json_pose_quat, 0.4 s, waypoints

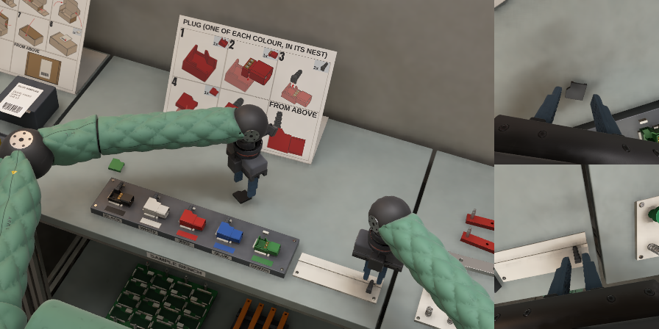R 691 -350 52, 0 0 -100, -1 -100 0, 20. L 841 17 44, -1 0 -100, -59 -81 0, 49. Base. Camera -426 -402 1532, 65 21 -73, 36 -93 5
{"right": {"position": [0.691, -0.350, 0.052], "rotation": [0.001, -1.000, 0.003, 0.000], "gripper": 0.020}, "left": {"position": [0.841, 0.017, 0.044], "rotation": [0.001, 0.952, -0.307, -0.002], "gripper": 0.049}, "base": [0.000, 0.000, 0.000]}

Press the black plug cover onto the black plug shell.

{"left": {"position": [0.842, 0.017, 0.021], "rotation": [0.001, 0.951, -0.308, -0.002]}}
